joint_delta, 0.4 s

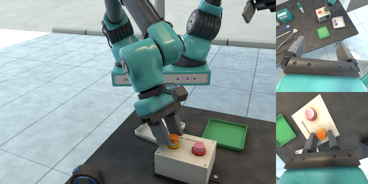R joints -19 57 76 -8 30 -25, 784 17 94, 32 36 -88, 74 -67 -1, 34. L joints 8 -1 120 50 29 70, 485 302 315, 67 -50 -55, -71 -66 -26, 94. Camera 1275 -5 450, -89 -8 -44, -7 100 -5

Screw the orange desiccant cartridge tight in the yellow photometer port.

R483547389443692515500
